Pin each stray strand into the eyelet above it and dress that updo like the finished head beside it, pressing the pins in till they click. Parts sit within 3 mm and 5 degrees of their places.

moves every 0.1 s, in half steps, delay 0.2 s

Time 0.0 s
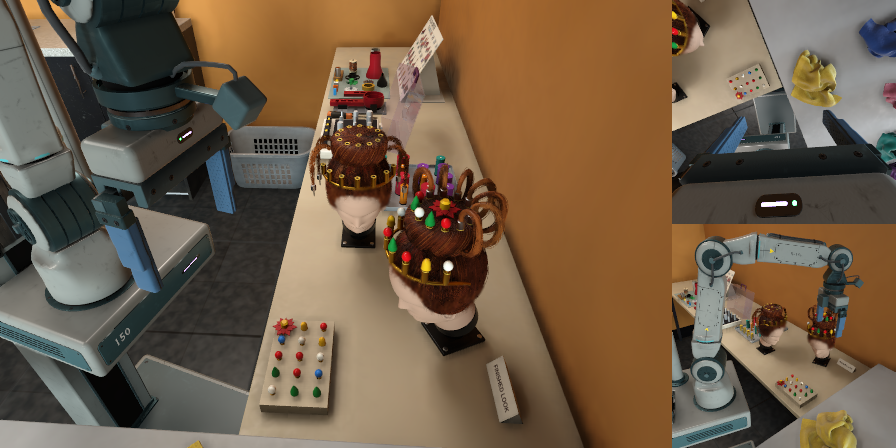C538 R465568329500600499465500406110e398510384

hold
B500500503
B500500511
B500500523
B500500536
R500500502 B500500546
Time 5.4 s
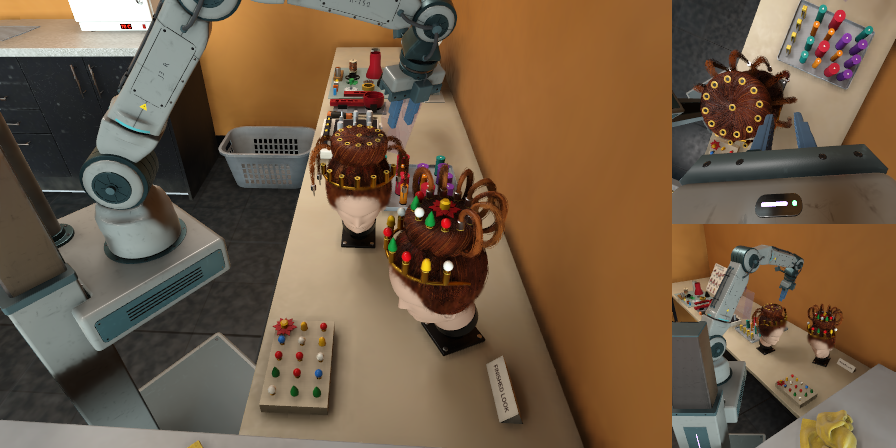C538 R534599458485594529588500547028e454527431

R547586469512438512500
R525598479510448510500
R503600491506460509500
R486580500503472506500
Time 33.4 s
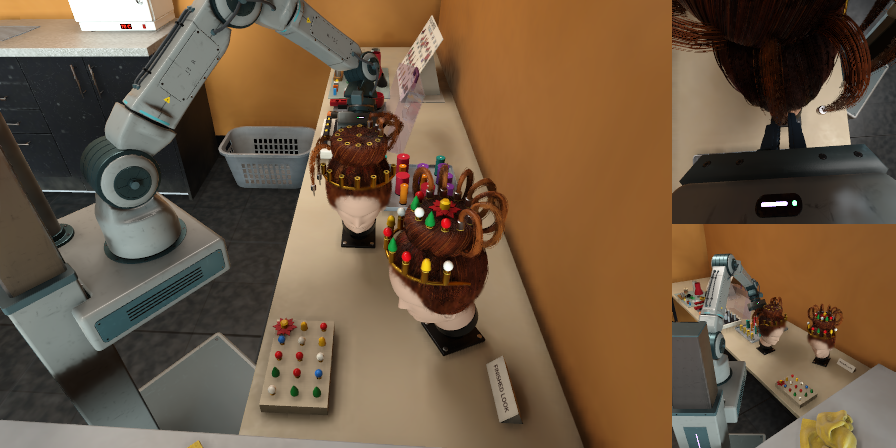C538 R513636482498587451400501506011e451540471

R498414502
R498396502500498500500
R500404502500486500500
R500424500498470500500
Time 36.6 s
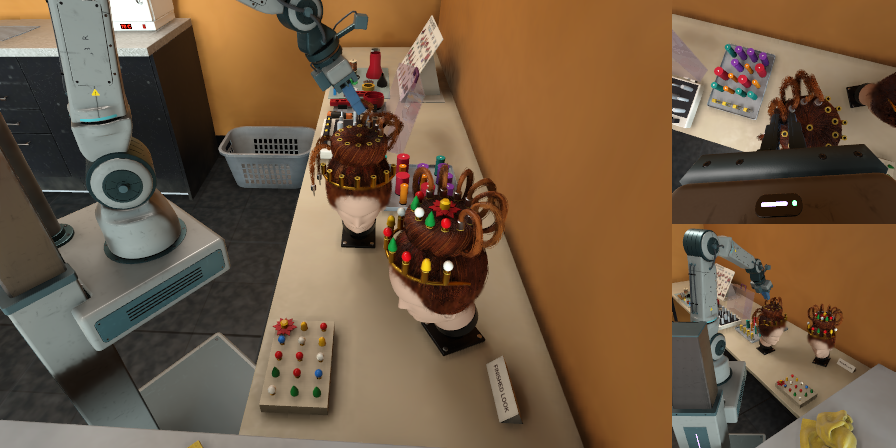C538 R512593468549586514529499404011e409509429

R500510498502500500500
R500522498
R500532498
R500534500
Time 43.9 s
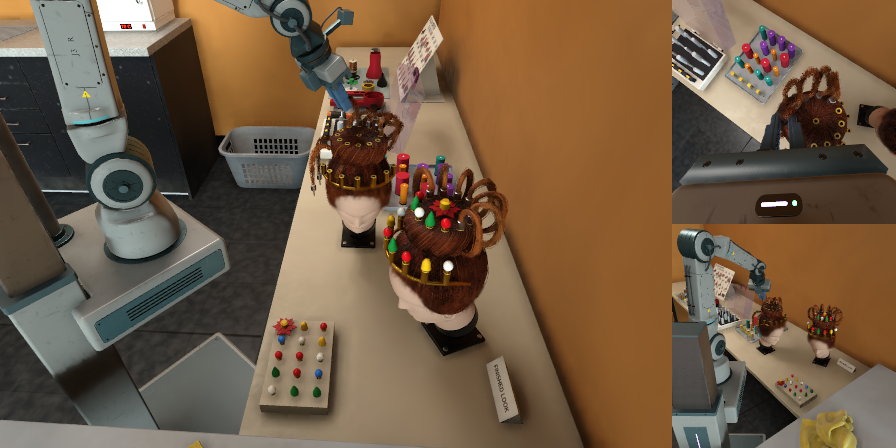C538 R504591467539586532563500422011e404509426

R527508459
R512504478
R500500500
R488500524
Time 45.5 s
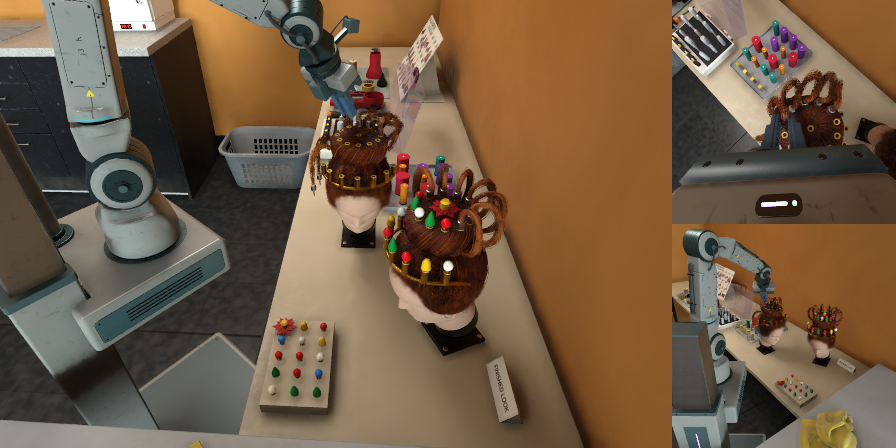C538 R506595467535586537573500431011e408509427

R500532498
R500522498
hold
hold
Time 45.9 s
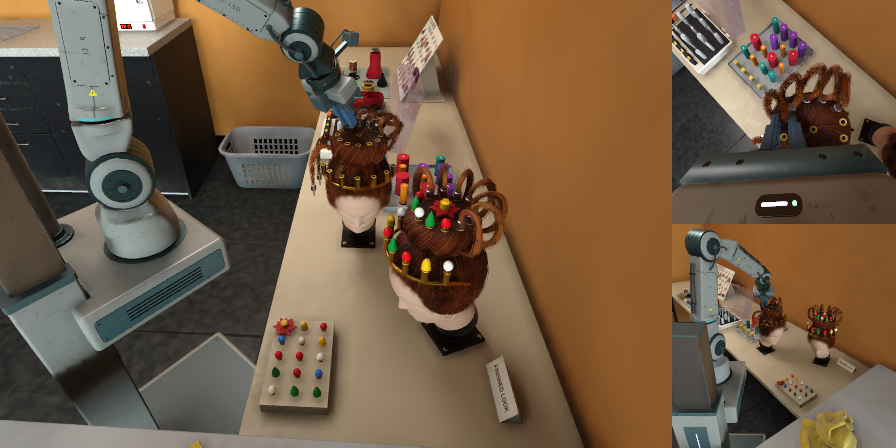C538 R506600467536585537573500431011e410509428

R500508500
R500500500496500503510
R500500500498500502507
R500498500
hold
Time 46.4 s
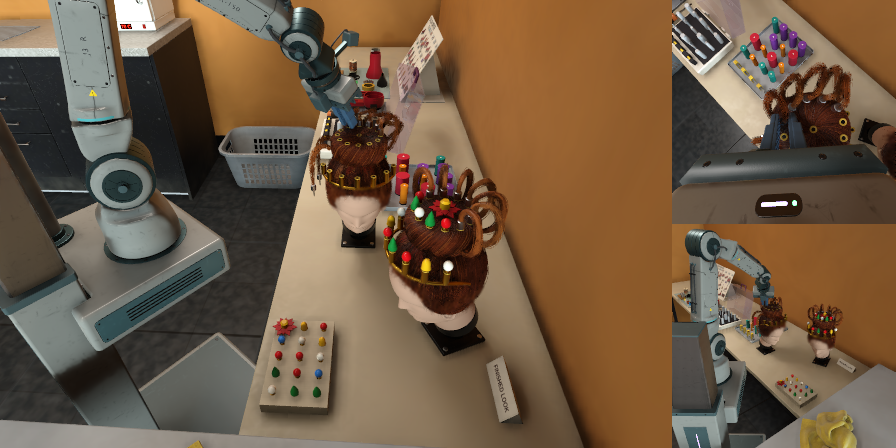C538 R506600467535586537573500431022e410509428

hold
hold
R492480491
R483462485
R473460482500506500500
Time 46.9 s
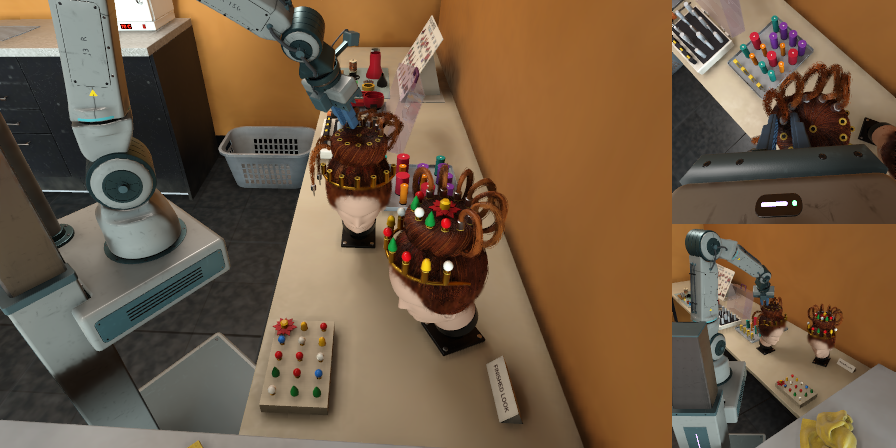C538 R506600467535586537573500431018e409509427

R462474490500516500505
R446506503500532500500
R433534514498546500503
R441544520498552500500e457500509
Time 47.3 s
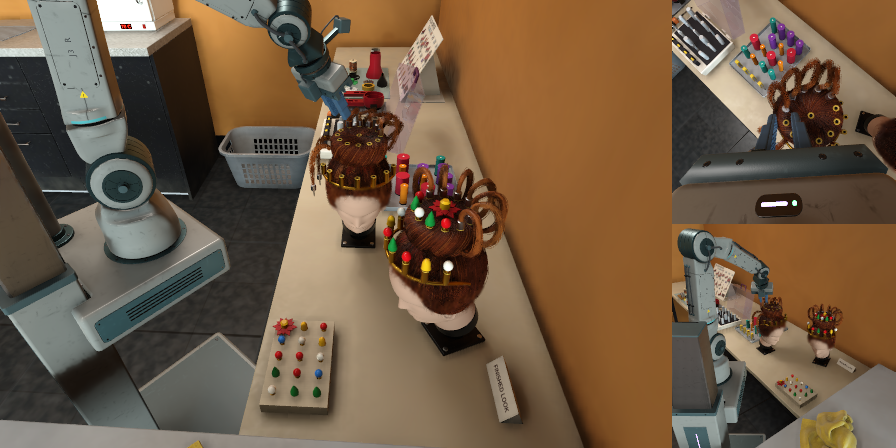C538 R501593464537586535569500427023e401508424

R457542520500554500500e471500529
R469542518502556502500e484502539
R472540517502554502500
R475538519500552500500
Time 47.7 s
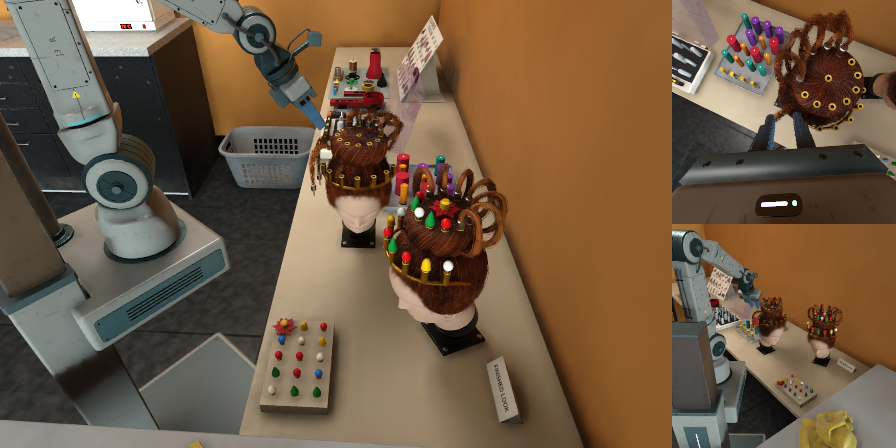C538 R489601467547586519539499408026e391508425

R479536518500550500503
R483540517500550502500
R485544517502552502500
R491552518502552500500e635510481
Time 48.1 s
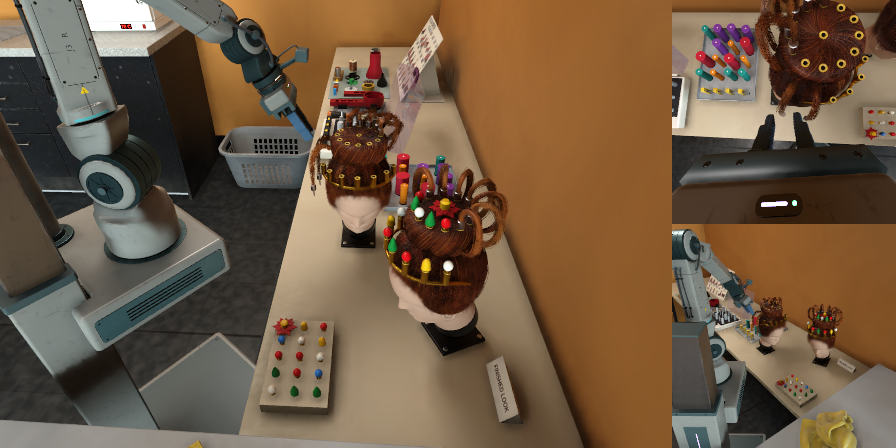C538 R484610470551586500501499400028e394509432

R499566516500554500500e672528486
R508576513502552498500e671544505
R514572508500538498500e627546521
R512554498500524498500e580536519
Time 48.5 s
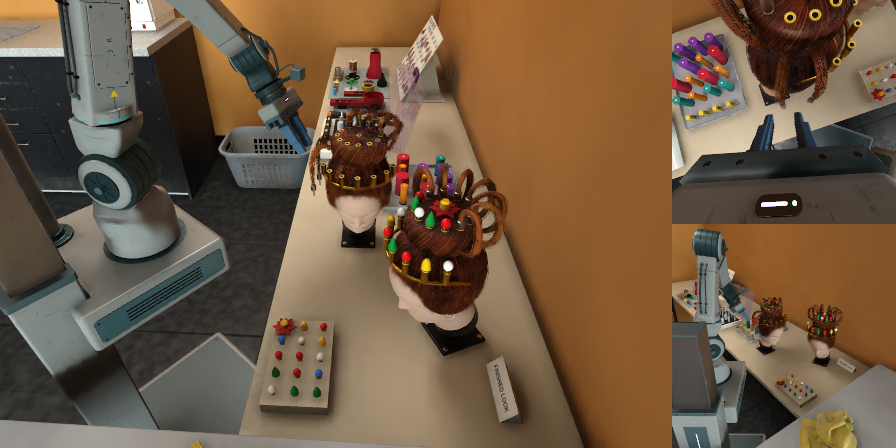C538 R482621474547586481463500407029e421511429

R507528495500512500500e536518510
hold
hold
hold
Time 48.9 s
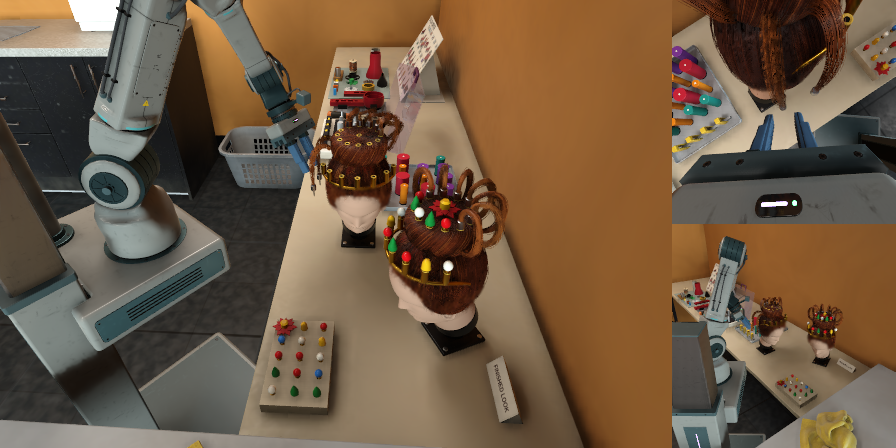C538 R484633474543586472445500416029e441519433

hold
R502502500
R509508494
R518514489
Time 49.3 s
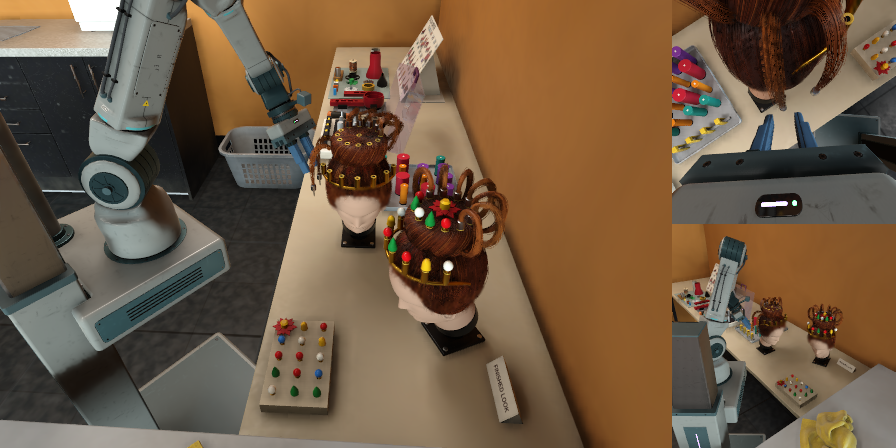C538 R484633474543586472445500416029e441519433

R522516486
R520516486
R513510492
hold
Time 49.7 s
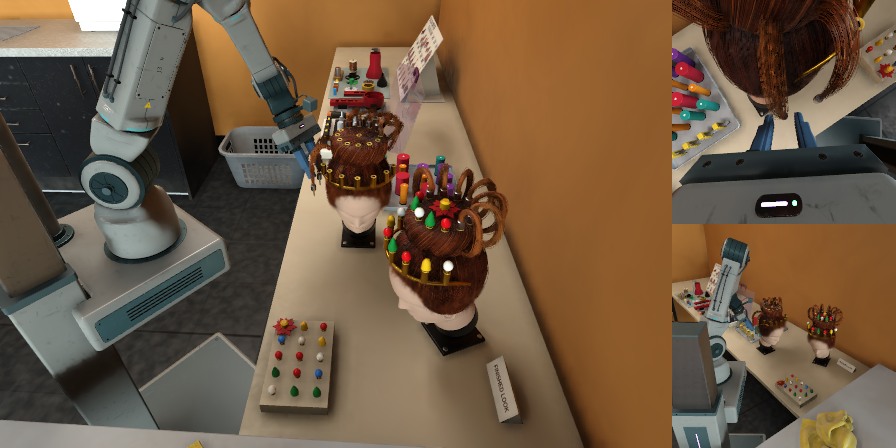C538 R488635472543586472445500416029e443520433

hold
R498500500502502500471
hold
R500500500500500500500
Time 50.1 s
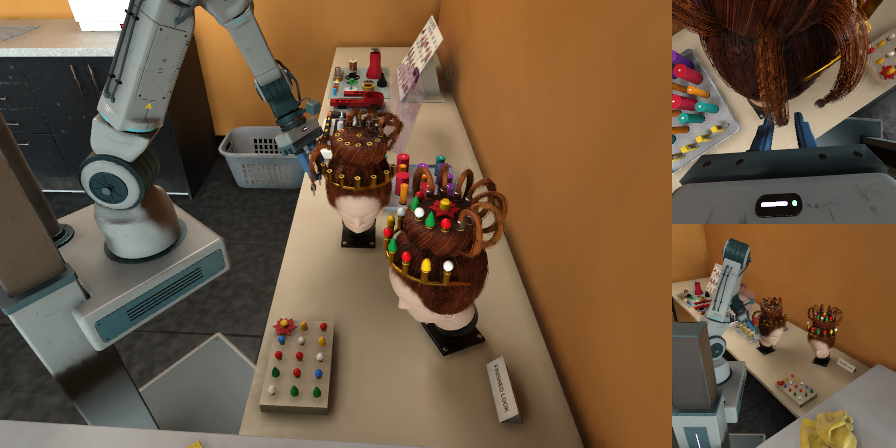C538 R489636471543586472445500416029e444521432

hold
hold
hold
R498478500
R498452502
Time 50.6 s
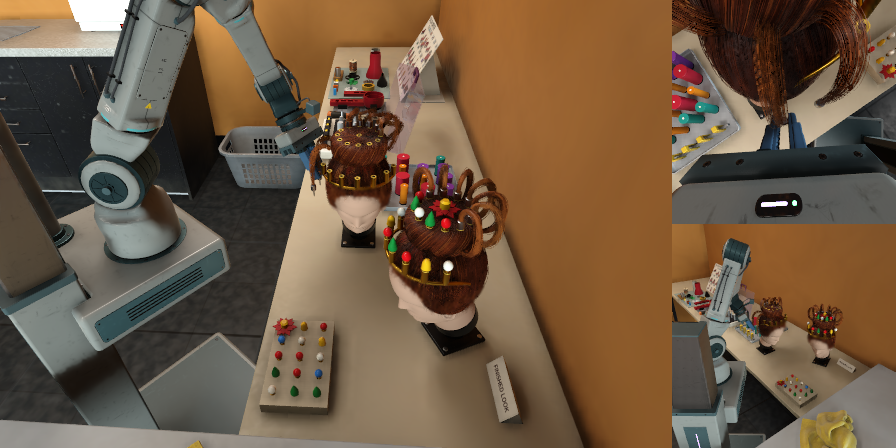C538 R489636471543586473445501417011e444521432

R498420500e434466481
R498402500500498500500e415462480
R498408498500492500500e409466487
R500424498500482500500
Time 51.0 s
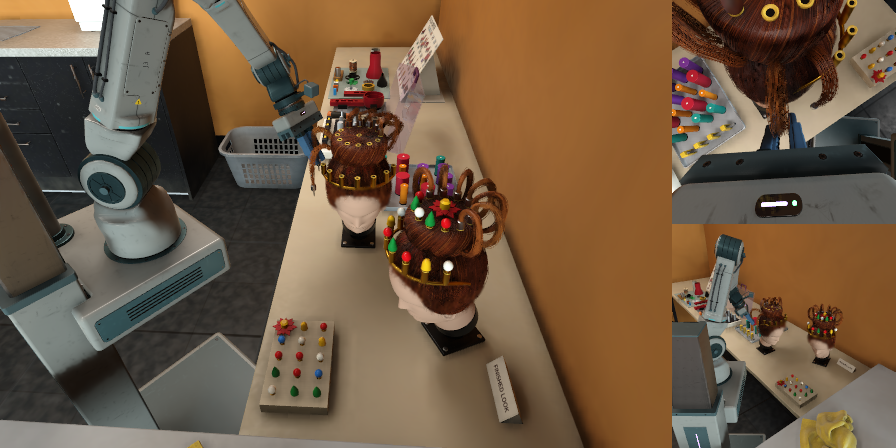C538 R489621472543586473445501416011e431514429

R504442497498462500500
R504454497498444500500
R501462496500438500500
R504464497500438500500e400498519
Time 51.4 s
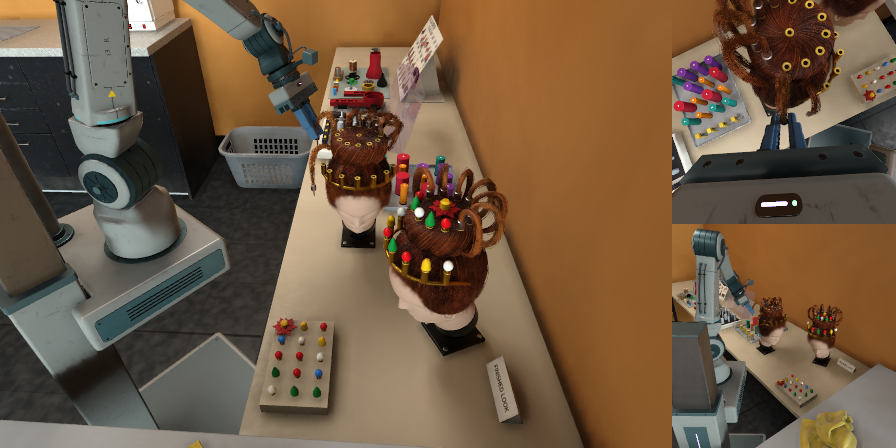C538 R489609471547586481463500407011e415510429

R506462497500440500500e433502497
R509460494500440500500
R509460492500440498500
R511464492500440498500
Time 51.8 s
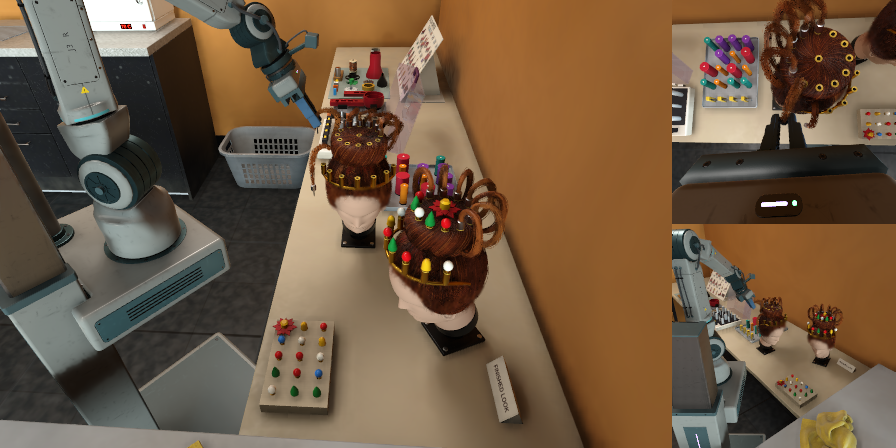C538 R490600470550586506512500401011e391509431

R512470490500438500500
R516476487498436500500
R520482486498434500500
R524488484500432500500
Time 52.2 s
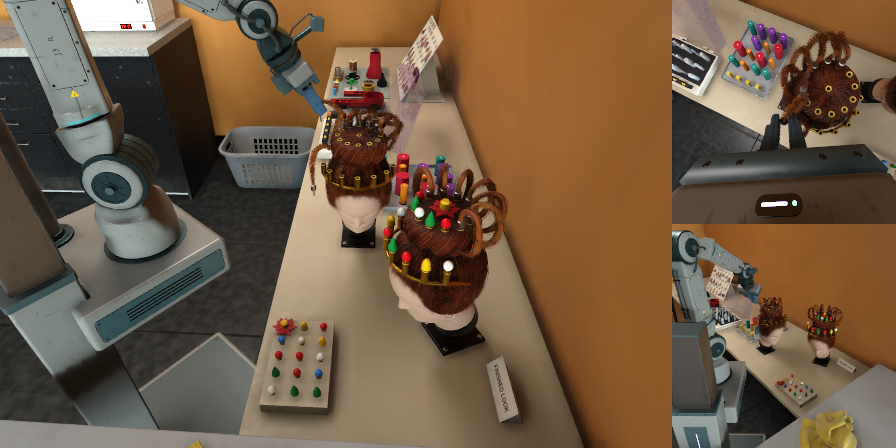C538 R491593469544586525550500413011e390509426

R527494479500430500500
R530500476500428500500
R536502475500428500500
R548506471500448498500
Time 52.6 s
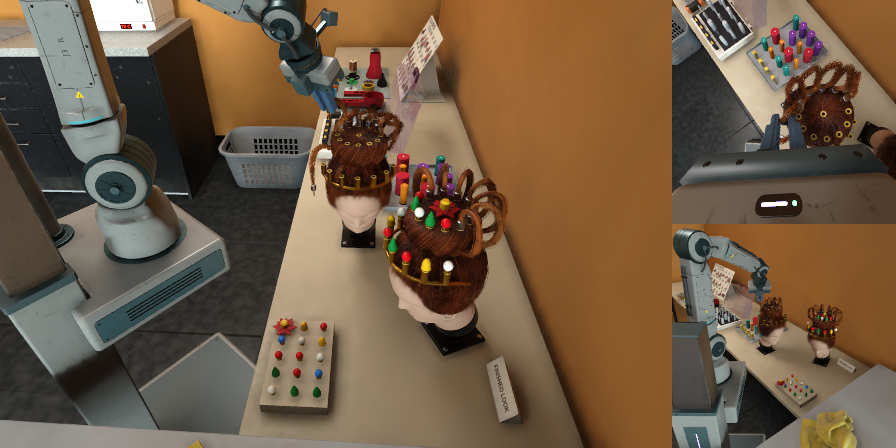C538 R496591465526586543585500448011e399508424

R559508465500476498500
R559510467
R552508471500498500500
R533506482
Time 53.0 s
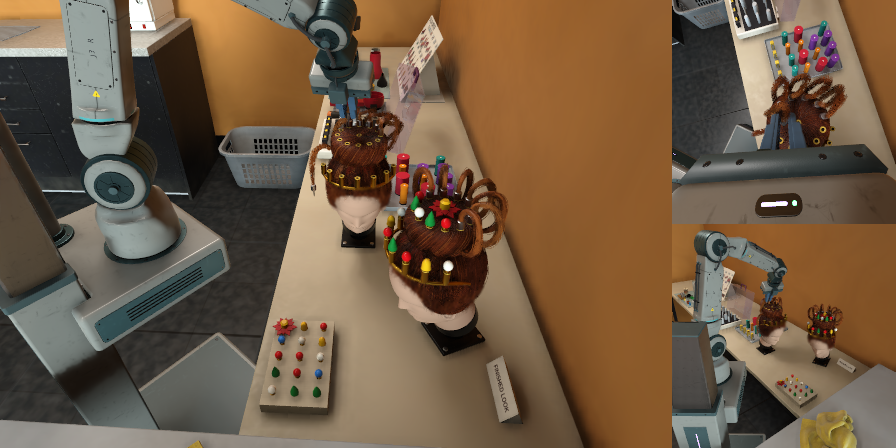C538 R507592458512586549597500476011e417510427

hold
R486498511
R462498525
R449498533
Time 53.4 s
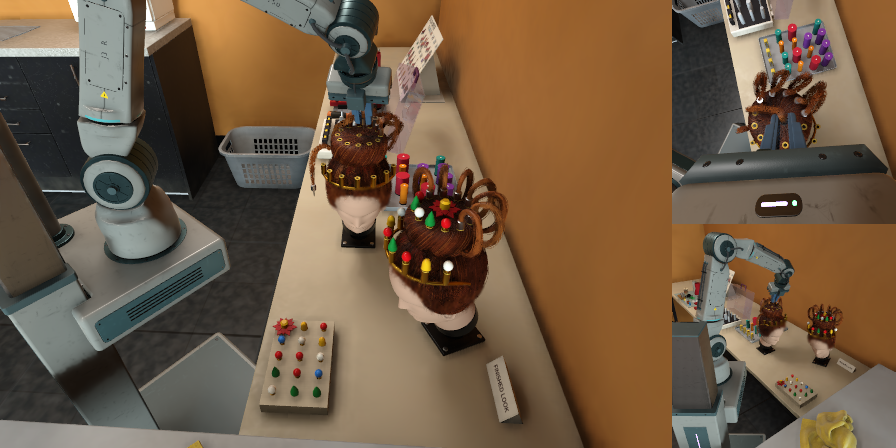C538 R513593455512586549597500477011e425512427

R446500538
R462500527
R484500511
hold
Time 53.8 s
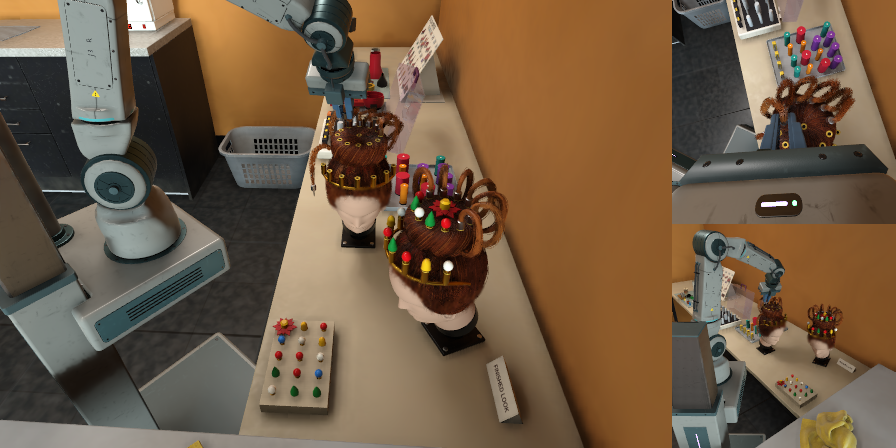C538 R503593462512586549597499477011e416510427

hold
R500500500
R500504500
R500510500
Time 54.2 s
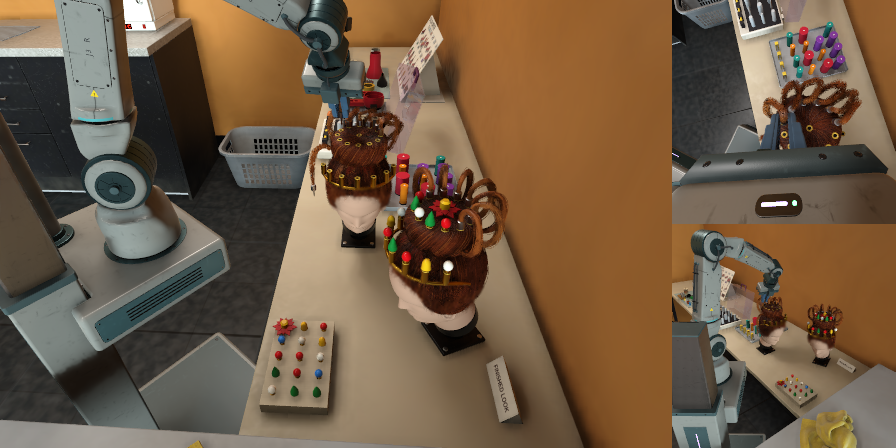C538 R502593463512586549597500477011e414510427

R500520500
R500530500
R500534500
R500532500
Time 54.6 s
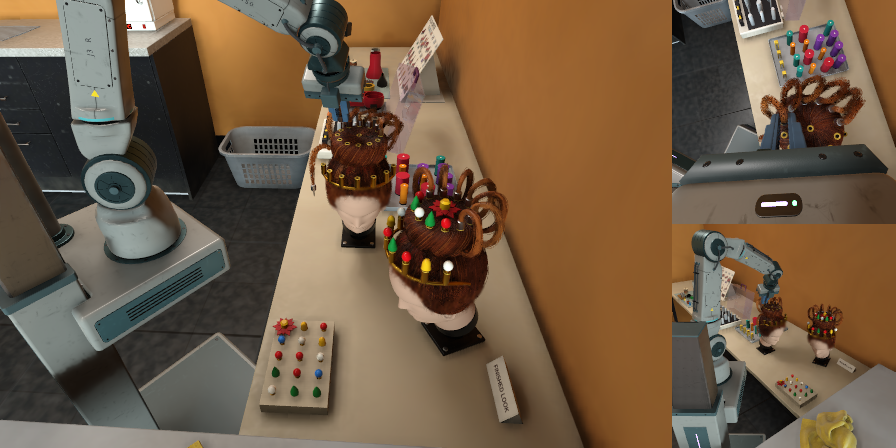C538 R502596463512586549597500477011e415510427

R500528500
hold
hold
R502508498
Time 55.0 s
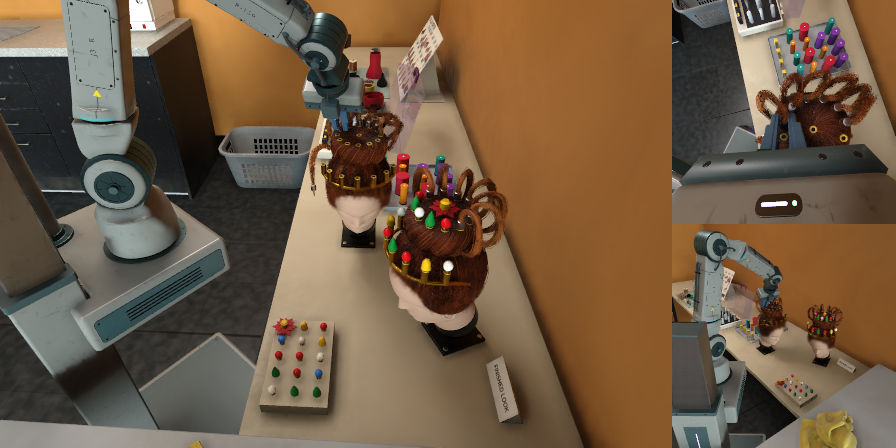C538 R502600463513586550597499477011e417510427

R502500498496500501510
R502500498498500500507
R500498500
hold
hold
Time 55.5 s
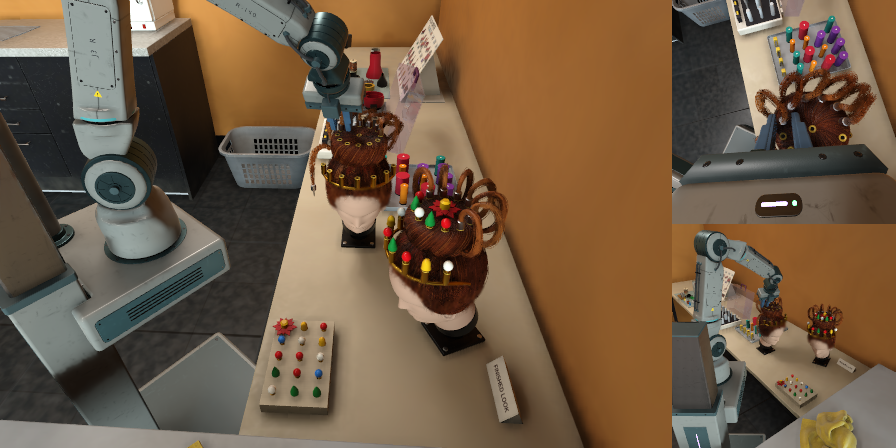C538 R502600463512586549597499477018e417510427

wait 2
R496482490
R493464481500502500500
R485460474500508500500
R475470474500518500505
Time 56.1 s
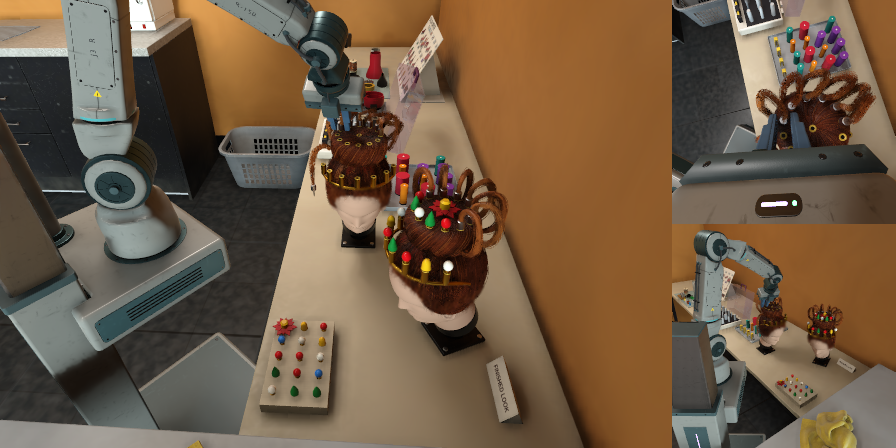C538 R502599462512586549597499477018e416510427

R456496479500534500500
R438520484498550500500
R436532493498560500503
R445534501500566500505
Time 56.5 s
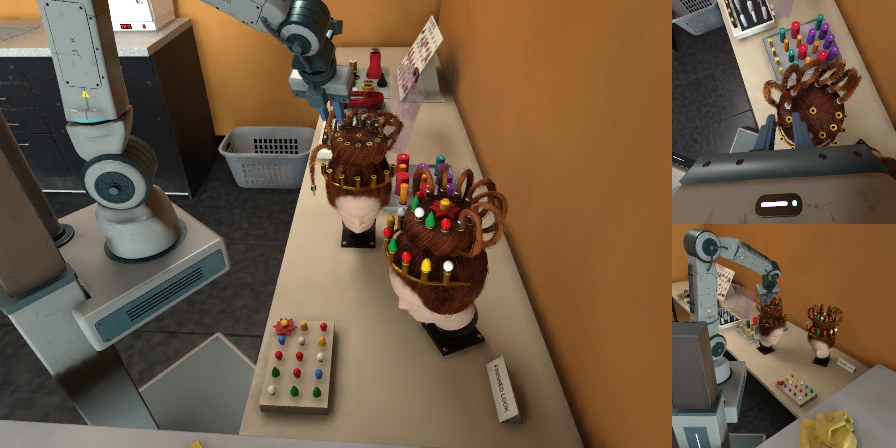C538 R496594457519586547593499463023e405509424

R456536506500570500500e424506507
R461534507500570500500e437508525
R465534510500570500500
R472534513500570502500
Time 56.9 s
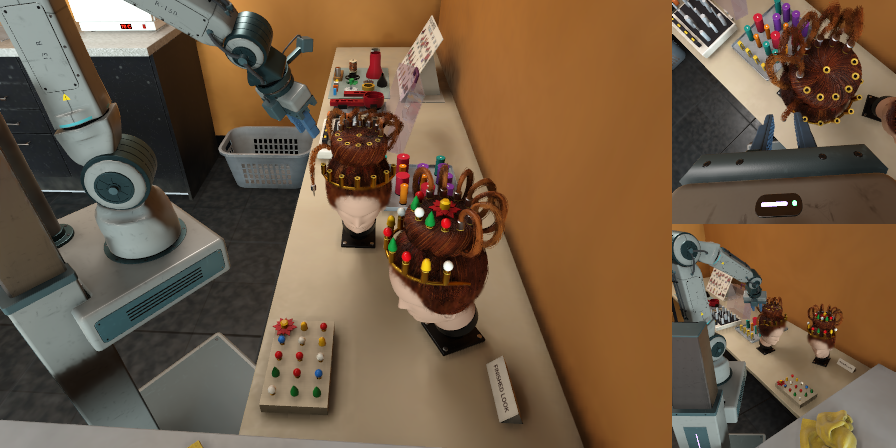C538 R483602457541586530561499421028e383510425

R478534514500568502500
R480534516502564500500
R486538515502560500500
R494542513500556502500
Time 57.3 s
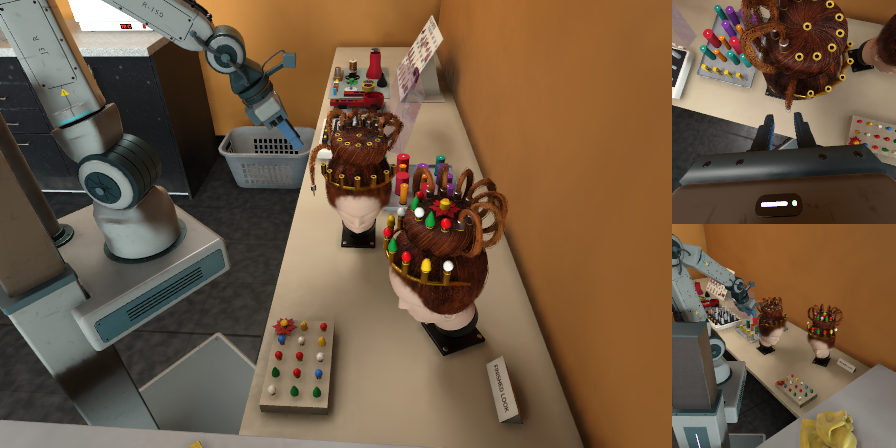C538 R478608459549586509521499402028e377511435

R502546514500554502500e513532609
R510554508500552500500e524538616
R516560501500550500500e540544615
R520562497502544502500
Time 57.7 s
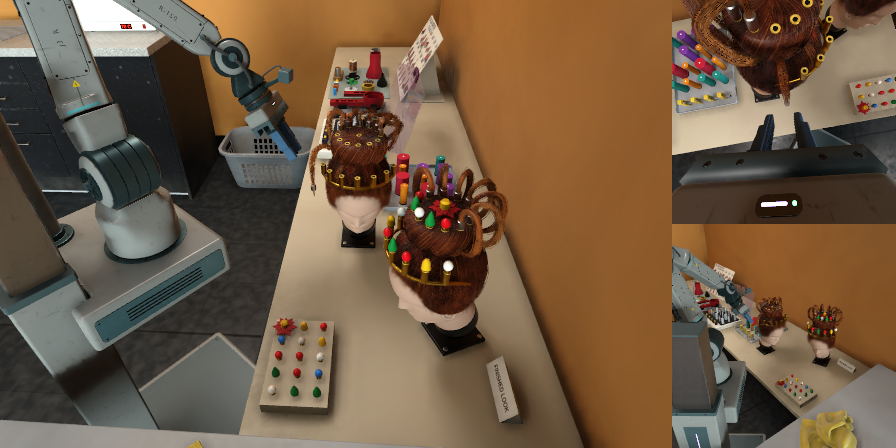C538 R477617461549586488478499402028e377516456

R519554493502534502500
R513538492500522500500
hold
R500504500
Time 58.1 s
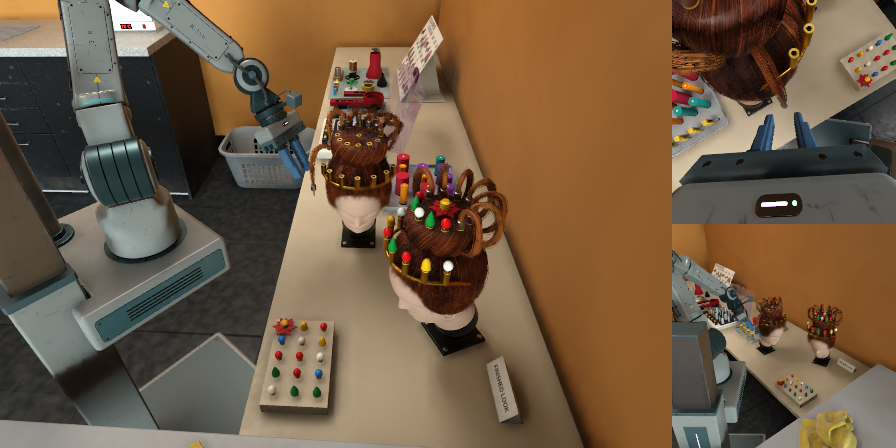C538 R480630461542586473448499415028e386525477

hold
hold
R509506494
R518514489
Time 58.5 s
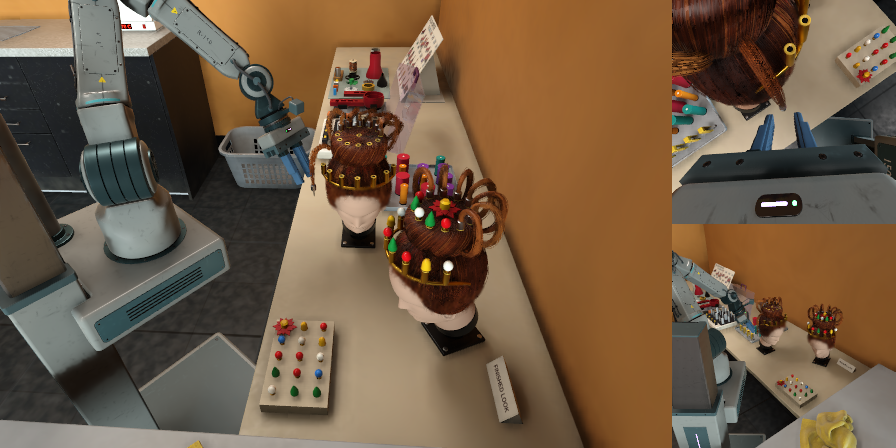C538 R481633460542586471445499417028e388527480

R524518486
R520516488502500500500
R511508492
hold
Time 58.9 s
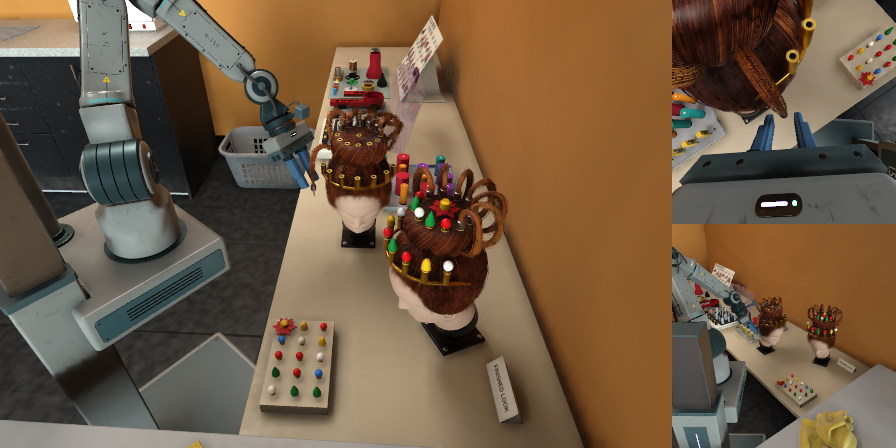C538 R484635458541586471445499417028e393527481

R500500500
R500500500500500500472
hold
hold
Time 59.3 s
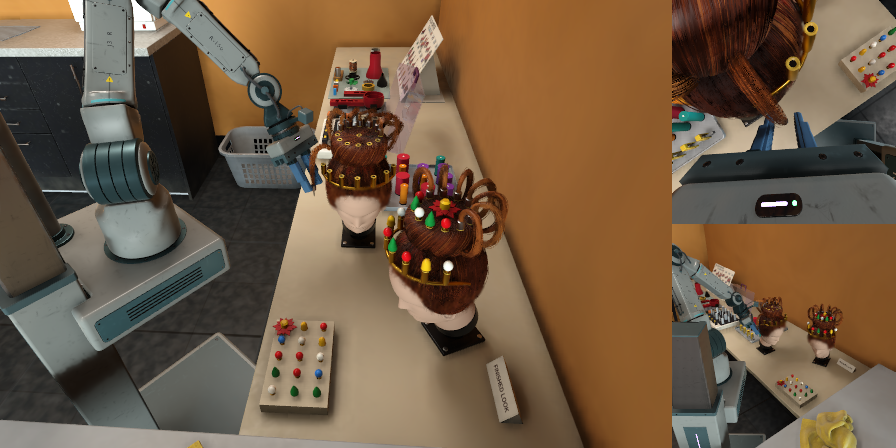C538 R486636457541586472445499417028e396527481

hold
hold
hold
R500478500
R498450500
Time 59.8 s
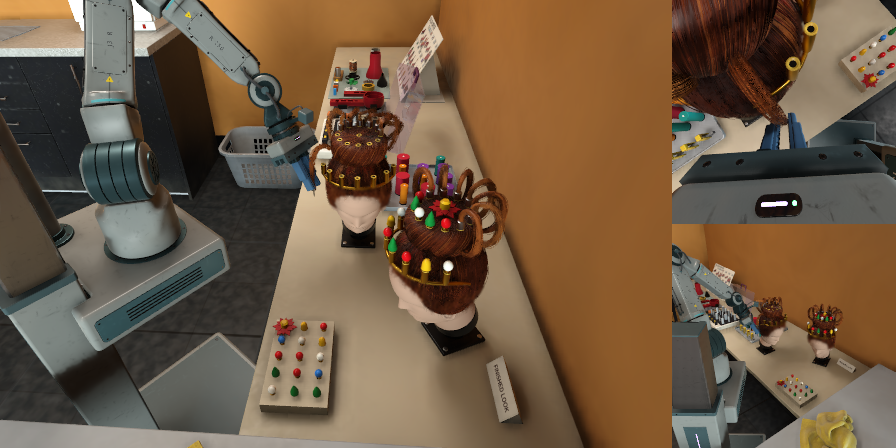C538 R486636457541587472445499417011e396527481

R496416501
R498394500
R498394500
R500408500498494500500
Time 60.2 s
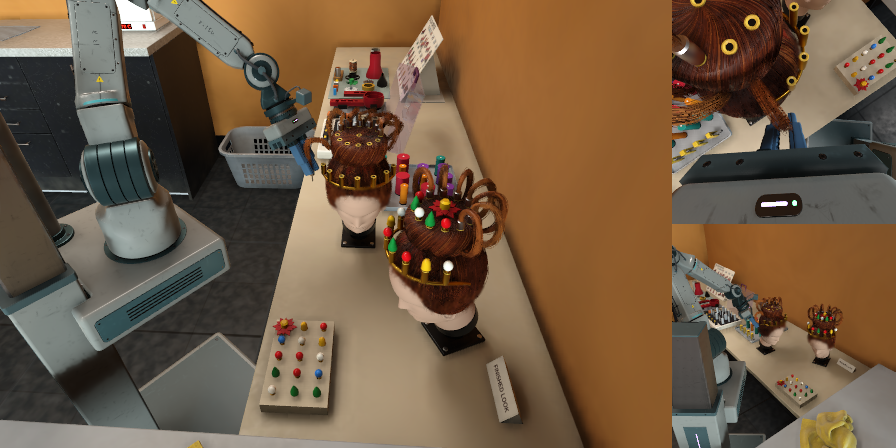C538 R485623458542587472445500417011e389524477

R502430500498470500500
R504450497500442500500
R503462495500430500500
R504464497500430500500
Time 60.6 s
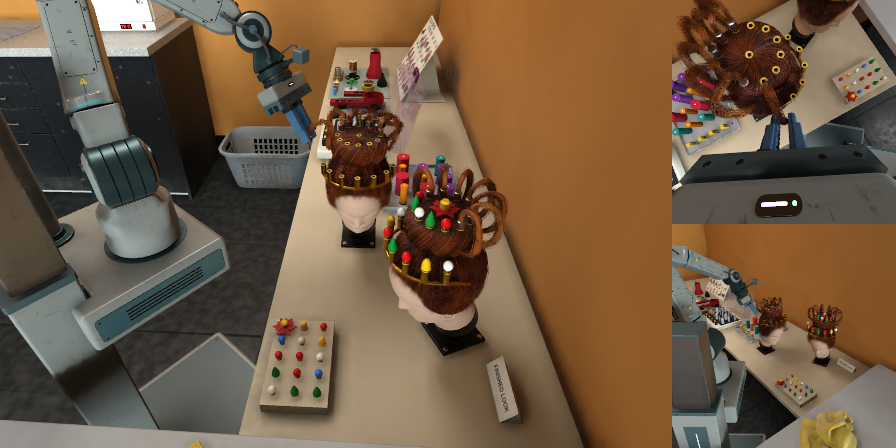C538 R485605458545587478458499409011e379520466

R508464501500430498500
R512464498500428498500
R515468495500426500500
R520474497500426500500
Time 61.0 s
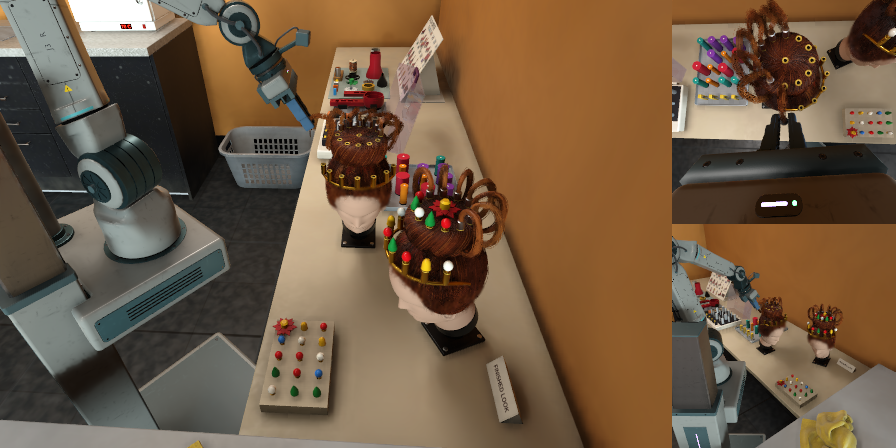C538 R486596458550586508517500401011e379511436

R526482498500426500500
R530488497500426498500
R536496496500426498500
R540500495500426498500
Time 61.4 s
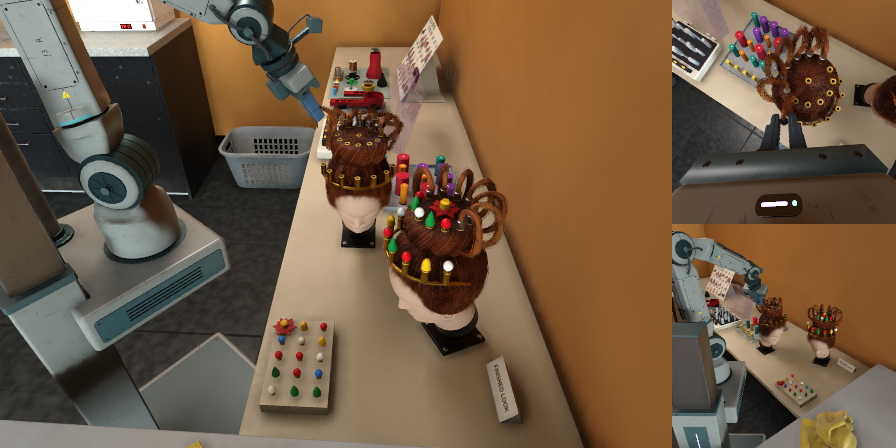C538 R491592457540587530560500420011e385509427

R544502496500426500500
R544504496500426500500
R542506499500426498500
R541506501500426498500
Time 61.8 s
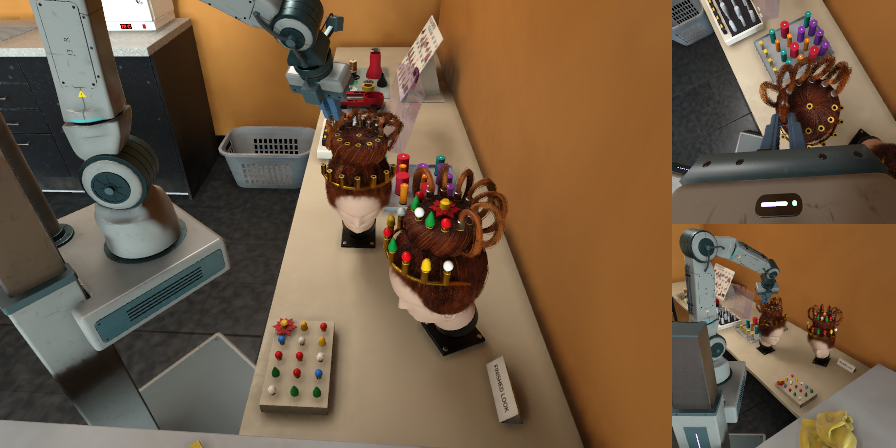C538 R499591456518587546593500463011e404508425

R541506503500428500500e605528494
R537506504500436500500
R524504500500460500500
R506500501
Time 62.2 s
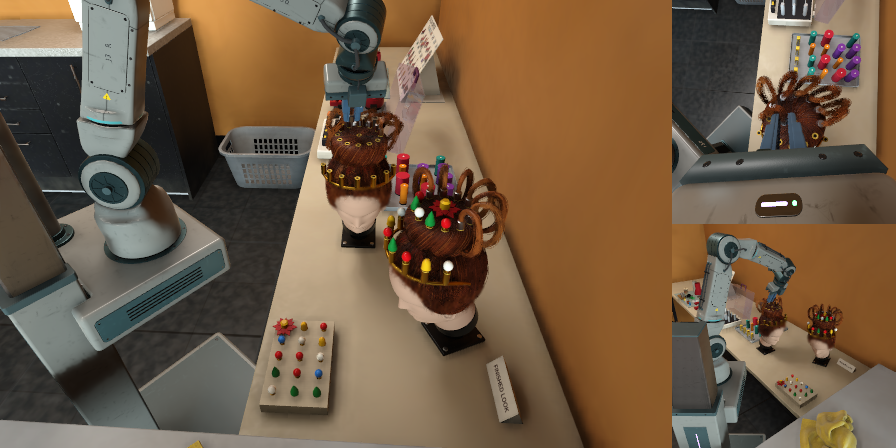C538 R508593457492587549599500516011e427513425

R480498503
R462498503
R452498504
R452500504500498500500
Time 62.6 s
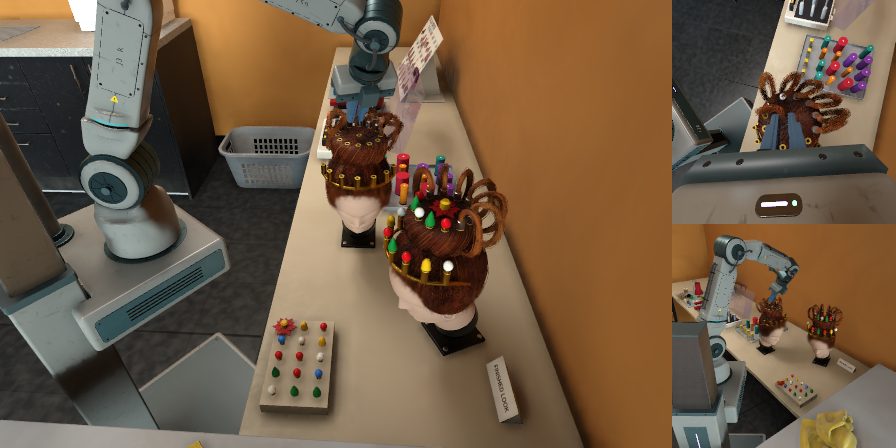C538 R506593457487587548596499528011e431514425

R468502502
hold
hold
hold
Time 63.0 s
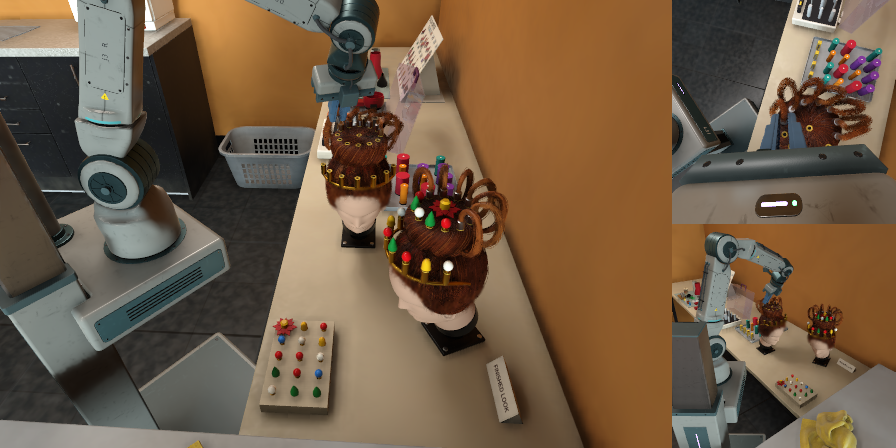C538 R499593457487587548596499528011e426512425

R500506500
R502516500500502500500
R502526500
R500534500
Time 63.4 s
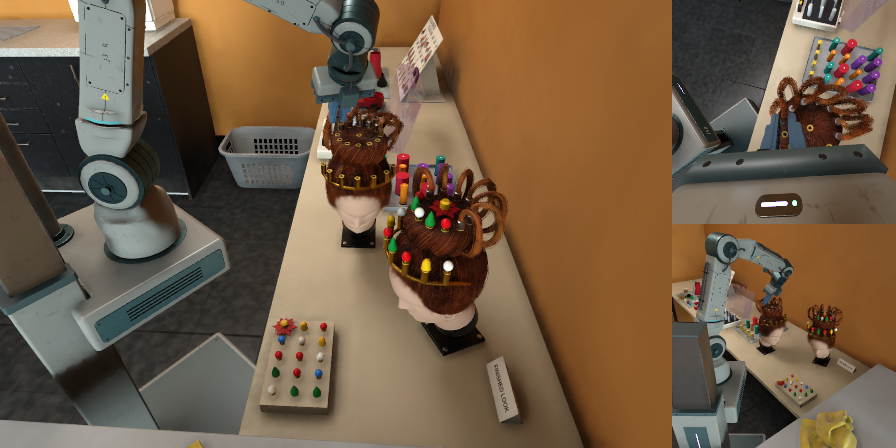C538 R499594457486587547596499528011e426512425

R500534500
R500532500
R500522500
hold
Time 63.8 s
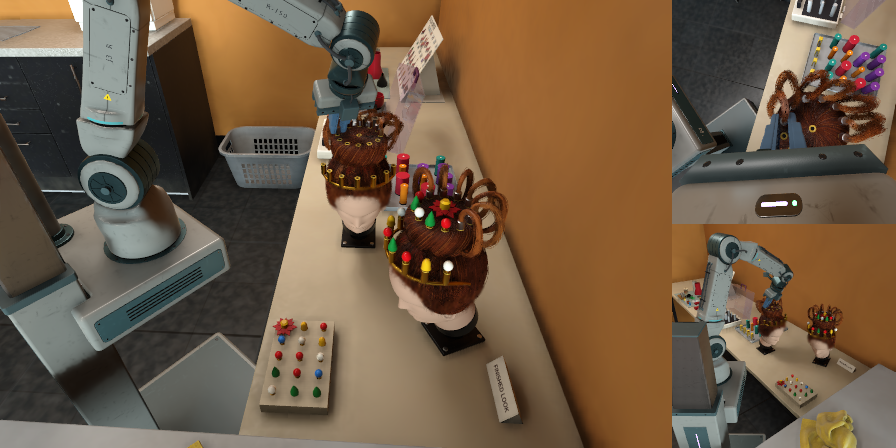C538 R500600457487587548596499528011e428513425

hold
R502506500
R502500500498500500510
R502498500500500500507
hold
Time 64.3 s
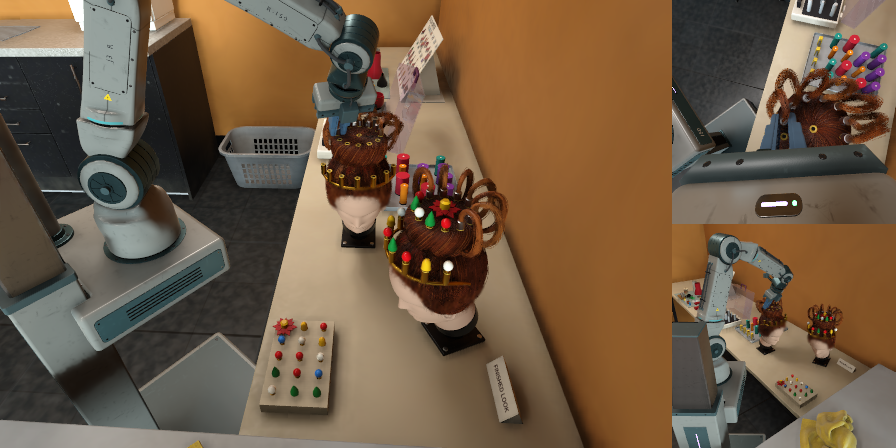C538 R500600457487587548596499528011e428513425

hold
hold
hold
hold
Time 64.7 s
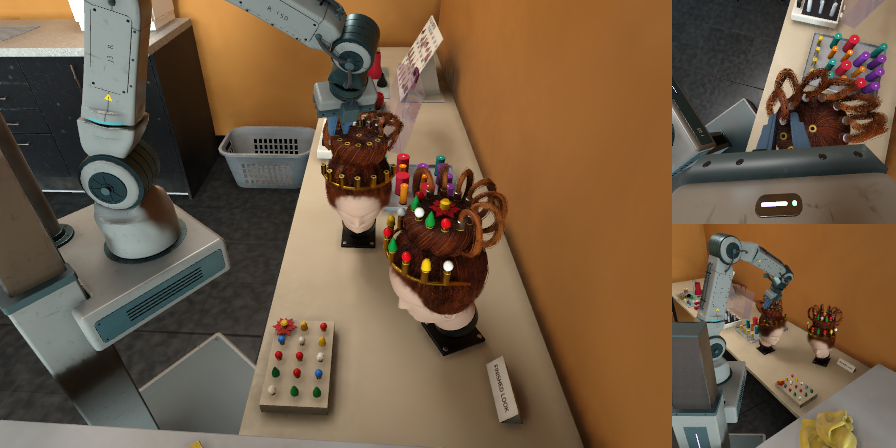C538 R500600457487587548596499528018e428513425

hold
R502482489
R504464477
R504460463498500498500
R501472449496498499503
R494502428494498499500
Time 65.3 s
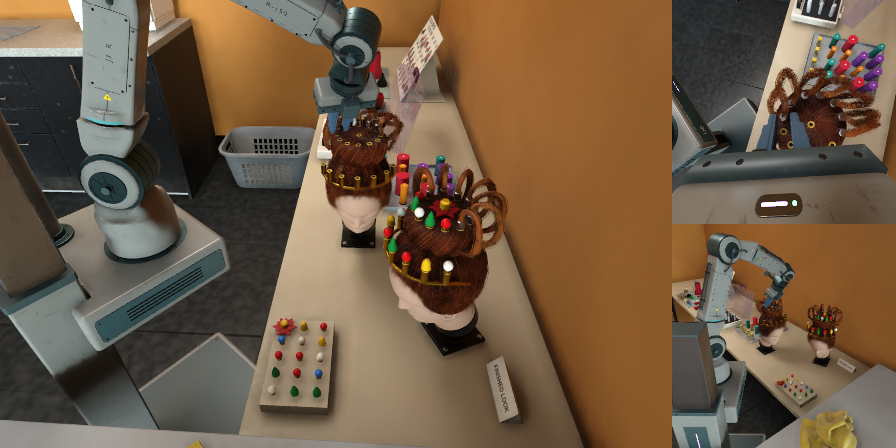C538 R500596455487587548596499528018e427513424

R488532407491498497500
R483556399487498496500
R481570402483498497503
R482582408481496495500
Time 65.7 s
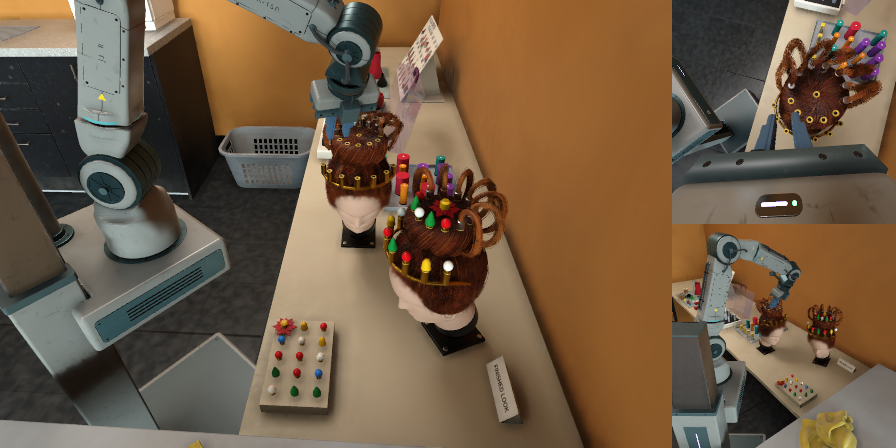C538 R499596440488589544596499529021e426512422

R483588414476496492500
R484592418474496492500
R484594422474494492500
R487600427474494490500
